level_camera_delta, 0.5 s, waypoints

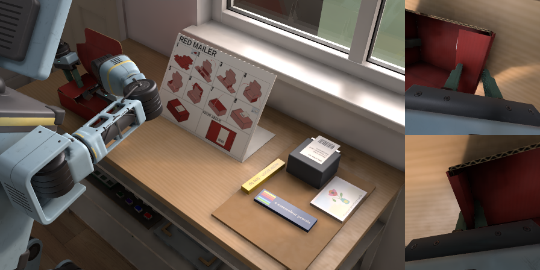R -318 994 1308, 5 100 4, -78 1 63, 9. L -481 944 1439, 27 95 -16, -73 32 61, 42. Base. Camera 1009, 0 64 77, 100 0 0

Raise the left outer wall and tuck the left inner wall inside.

R500511500498500498498 L502510500506500507497 B500500500
